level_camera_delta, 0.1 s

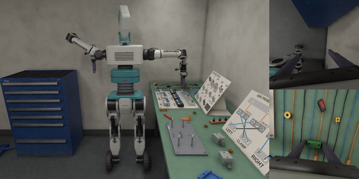R 544 585 2047, 0 100 0, 4 0 100, 76. L -456 393 2037, 0 100 0, -15 0 99, 128. Base. Camera 602, 0 29 96, 100 2 0

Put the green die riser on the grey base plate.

R500500500500500500470 L500500500
